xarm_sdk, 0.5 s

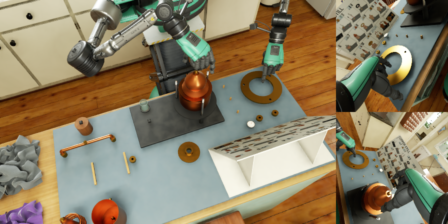R 408 -37 282, 2 2 -100, 78 63 3, 62, tips 15 -7 124, 15 96 126, 6 43 74, -10 40 66, -21 39 60. L 358 302 44, -1 -1 -100, -86 50 0, 61, tips 15 7 124, 15 -96 126, 6 -44 74, -10 -40 66, -22 -39 60. Base. Camera 928 -279 929, -51 11 -85, 32 95 -7
right.set_servo_cartesian([407.7, -37.0, 282.2, 178.5, 0.0, 128.9])
right.set_gripper_position(549)
right.move_thumb(15.1, -7.4, 124.3)
right.move_index(14.9, 95.8, 125.6)
right.move_middle(6.1, 43.4, 74.1)
right.move_ring(-10.1, 40.3, 66.4)
right.move_little(-21.1, 39.2, 60.4)
left.set_servo_cartesian([357.5, 302.2, 44.1, 179.7, -0.9, -120.2])
left.set_gripper_position(544)
left.move_thumb(15.3, 6.9, 124.2)
left.move_index(15.3, -95.7, 125.6)
left.move_middle(6.3, -43.5, 73.9)
left.move_ring(-10.1, -40.1, 66.2)
left.move_little(-21.6, -38.9, 59.5)
base.move(0.0, 0.0, 0.0)

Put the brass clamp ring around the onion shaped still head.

right.set_servo_cartesian([395.9, 48.8, 283.0, 174.4, -10.4, 115.9])
right.set_gripper_position(273)
right.move_thumb(15.1, 14.6, 124.5)
right.move_index(15.0, 73.7, 125.6)
right.move_middle(6.6, 43.1, 74.2)
right.move_ring(-10.1, 40.3, 66.3)
right.move_little(-20.7, 39.4, 59.6)
left.set_servo_cartesian([380.7, 319.7, 64.9, 180.6, -12.2, -116.9])
left.set_gripper_position(257)
left.move_thumb(15.3, -17.0, 124.4)
left.move_index(15.3, -73.7, 125.6)
left.move_middle(6.3, -43.3, 73.8)
left.move_little(-21.4, -38.8, 59.6)
base.move(0.1, 0.0, 0.0)
